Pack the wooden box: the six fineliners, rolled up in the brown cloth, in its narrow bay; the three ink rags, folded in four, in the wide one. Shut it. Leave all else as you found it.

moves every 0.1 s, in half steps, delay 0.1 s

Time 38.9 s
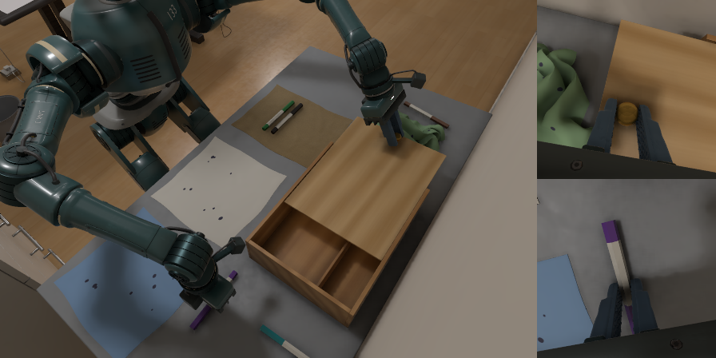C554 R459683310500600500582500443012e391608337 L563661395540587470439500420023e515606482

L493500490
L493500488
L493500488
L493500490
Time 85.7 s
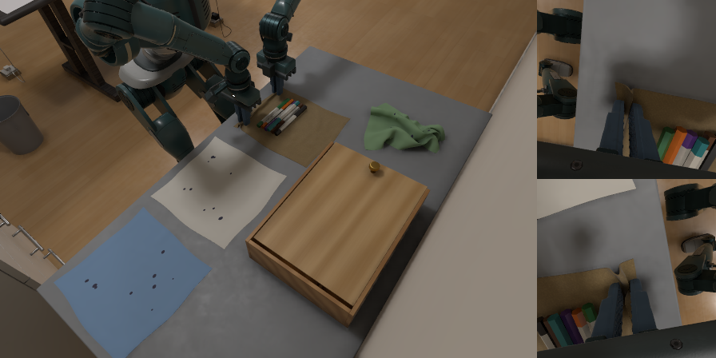C554 R468684439500600500423500564011e420580407 L492683470500600500577500436008e524599531

hold
L500504500
R500504500
L500506500
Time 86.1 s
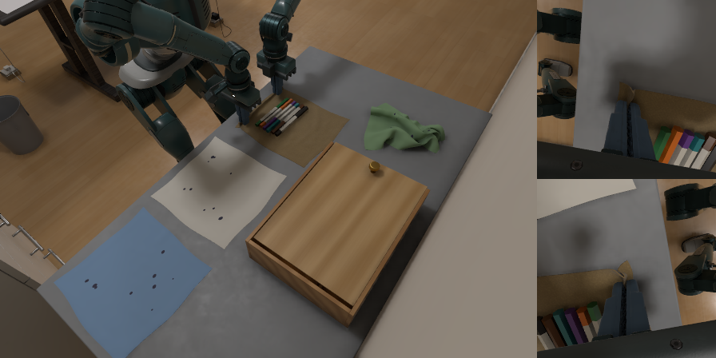C554 R468684439500600499423500564003e420579407 L492683470500600500577500436002e524599531

hold
R500506500
L501504502
hold
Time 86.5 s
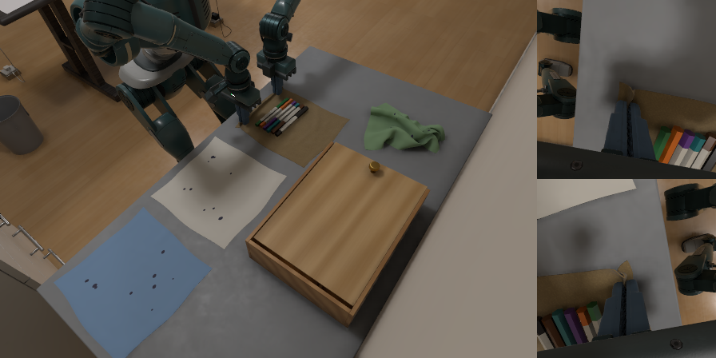C554 R468684439500600499423500564003e420579407 L492683470500600500577500436002e524599531

L500506500
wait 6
R500504500 L500504500
hold
R500506500
L500506500
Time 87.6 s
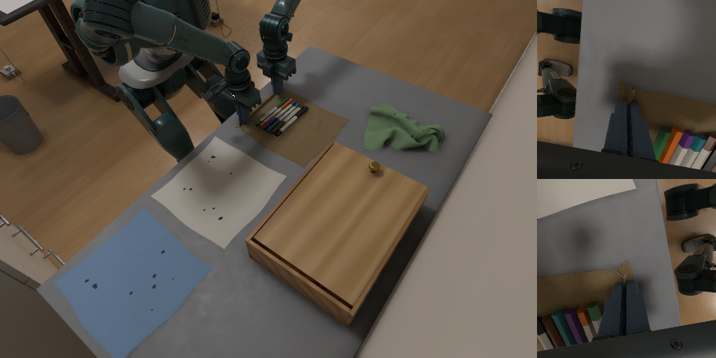C554 R468684439500600499423500564003e420579407 L492683470500600500577500436002e524599531

hold
hold
hold
hold
hold
L500504500
hold
L500506500
R500504500
hold
R500506500
L501504502
hold
L500506500
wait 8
L500504500
hold
L500506500
R500504500
hold
R500506500
hold
L500504500
hold
L500506500
hold
hold
hold
hold
R500500500 L500500500e494484496
R501494497503500501500 L502494499
R503486497 L504488498
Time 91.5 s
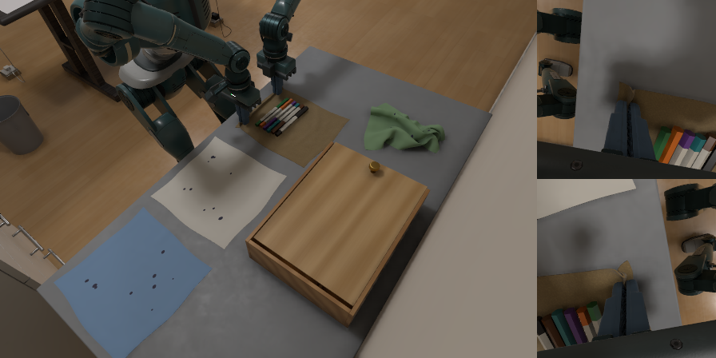C554 R468684439500600499423500564003e420579407 L492683470500600500577500436002e524598531

R505480496 L505480496
R507480495 L507478495
R508480494 L508480492
R509482491 L509482491
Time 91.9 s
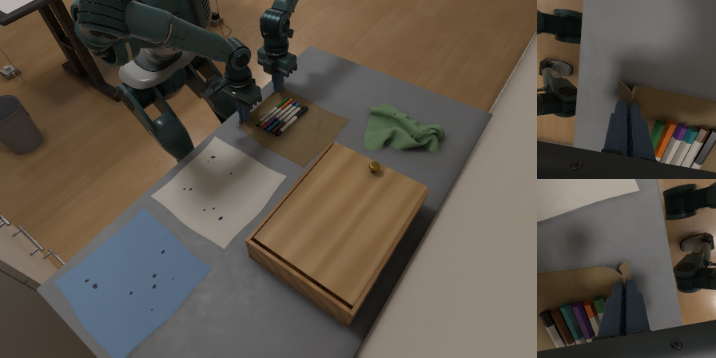C554 R469680438500600500423499564003e418579406 L493679469500600500577500436002e523596531

R511482491 L511482491
R513484490501500502500 L513484490503500501500
R513486490503500503500 L515486489
R514490487504500505500 L515490489503500503500
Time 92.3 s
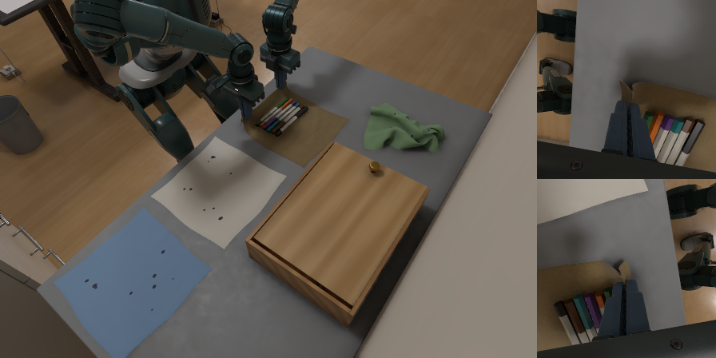C554 R471676437499600501423499564003e417578406 L495675467499600501577501436002e523594531

R514492487504500505500 L514492487504500505500
R514496487504500505500 L514496487505500507500
R516498486504500505500 L516496486504500505500
R516498486505500507500 L517498488504500505500
